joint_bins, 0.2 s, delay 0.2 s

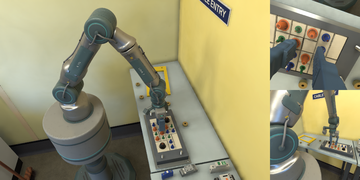R joints 35 31 122 1 26 -18, 401 -262 70, 1 0 -100, 32 95 0, 37. Torso joints 234. Base. Camera 40 -889 973, 27 69 -67, 89 -45 -11

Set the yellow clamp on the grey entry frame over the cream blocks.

128 128 128 128 128 128 105 128 128 128 128
